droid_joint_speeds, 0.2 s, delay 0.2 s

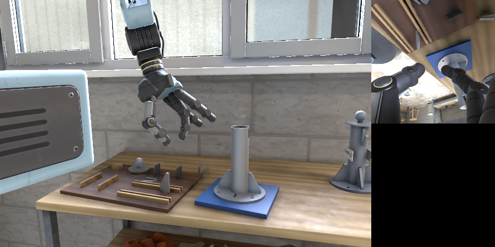R joints -23 40 1 109 -29 43 64, 632 163 170, 1 -34 -94, 96 -26 10, 31, tips 0 -28 176, 30 122 159, 0 26 178, -30 124 157. Torso joints 541. Camera 28 -321 340, 79 58 -18, 59 -81 -2

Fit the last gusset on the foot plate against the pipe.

[-0.15, 0.08, -0.09, 0.16, -0.23, -0.29, 0.06, 0.80, 0.000, 0.000, 0.000, 0.000, 0.000, 0.000, 0.000, 0.000, 0.000, 0.000, 0.000, 0.000, 0.001]
